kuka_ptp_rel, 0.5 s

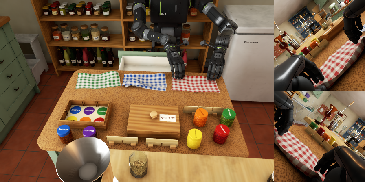R joints 80 -1 -57 49 24 -43 33, 771 61 883, 42 14 -90, 85 29 44, 16, tips 15 33 123, 21 63 125, 4 65 125, -13 63 122, -28 65 110. L joints 76 34 -56 65 58 -37 6, 769 222 881, 42 -14 -90, -85 29 -44, 11, tips 16 -37 123, 21 -62 125, 4 -65 125, -12 -62 122, -27 -63 109. Torso joints 191. Base. Camera 1715 -55 1590, -75 -10 -66, -11 99 -3

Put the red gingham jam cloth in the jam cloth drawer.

R: PTP_REL {A1 -0.09, A2 0.06, A3 0.00, A4 0.13, A5 -0.08, A6 -0.02, A7 0.06}
R: GRIP(11.6)
R: SET_thumb({thumb_x -0.5, thumb_y 2.6, thumb_z 0.1})
R: SET_index({index_x 0.0, index_y -3.1, index_z -0.7})
R: SET_middle({middle_x 0.0, middle_y -3.3, middle_z 0.1})
R: SET_ring({ring_x 0.0, ring_y -3.5, ring_z 0.1})
R: SET_little({little_x 0.2, little_y -4.2, little_z 0.0})
L: PTP_REL {A1 -0.08, A2 0.00, A3 0.00, A4 0.01, A5 -0.05, A6 0.07, A7 0.02}
L: GRIP(12.7)
L: SET_thumb({thumb_x -0.2, thumb_y 3.6, thumb_z 1.9})
L: SET_index({index_x 0.0, index_y -0.7, index_z 1.3})
L: SET_middle({middle_x 0.0, middle_y 0.7, middle_z -0.3})
L: SET_ring({ring_x 0.0, ring_y 2.0, ring_z 0.1})
L: SET_little({little_x -0.2, little_y 1.6, little_z 0.0})
